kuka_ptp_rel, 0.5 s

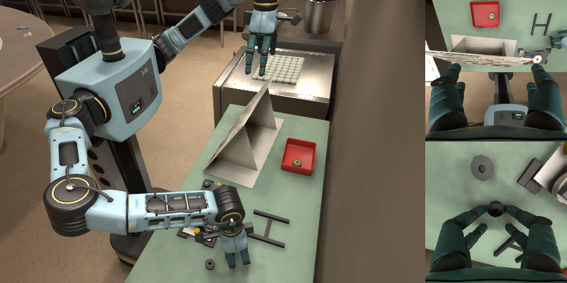R joints 89 52 -103 86 90 -71 -87, 543 -282 19, 9 5 -99, -52 85 0, 33, tips 19 -25 131, 19 25 131, -19 24 131, -19 -24 131. L joints 127 14 -91 56 -63 115 -42, 491 88 402, 0 0 -100, 0 -100 0, 112, tips 19 66 131, 19 -66 131, -19 -66 131, -19 66 131. Torso joints 652. Base. Camera 640 -609 729, -30 68 -67, 93 37 -5

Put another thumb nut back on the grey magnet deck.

R: PTP_REL {A1 -0.02, A2 -0.03, A3 0.01, A4 -0.06, A5 0.02, A6 0.00, A7 -0.04}
R: GRIP(7.0)
R: SET_thumb({thumb_x 0.7, thumb_y 9.8, thumb_z -0.1})
R: SET_index({index_x 0.0, index_y -8.3, index_z 0.0})
R: SET_middle({middle_x 0.0, middle_y -8.5, middle_z 0.3})
R: SET_ring({ring_x 0.0, ring_y 9.2, ring_z 0.3})
L: PTP_REL {A1 -0.02, A2 -0.05, A3 -0.01, A4 -0.09, A5 -0.02, A6 0.01, A7 -0.05}
